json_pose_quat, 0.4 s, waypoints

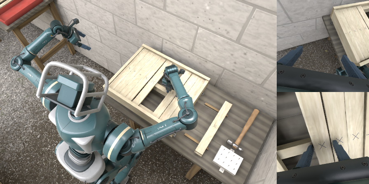R 516 -206 130, 1 -14 -99, 1 -99 14, 56. L 420 390 302, 51 -28 -81, -49 -87 -1, 110. Base. Camera -117 -489 1287, 38 34 -86, 60 -79 -5
{"right": {"position": [0.516, -0.206, 0.130], "rotation": [0.069, 0.998, 0.004, 0.006], "gripper": 0.056}, "left": {"position": [0.420, 0.390, 0.302], "rotation": [0.074, 0.921, -0.244, 0.296], "gripper": 0.110}, "base": [0.000, 0.000, 0.000]}

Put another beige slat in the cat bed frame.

{"right": {"position": [0.516, -0.247, 0.165], "rotation": [0.052, 0.999, 0.005, 0.005], "gripper": 0.063}, "left": {"position": [0.420, 0.390, 0.303]}}
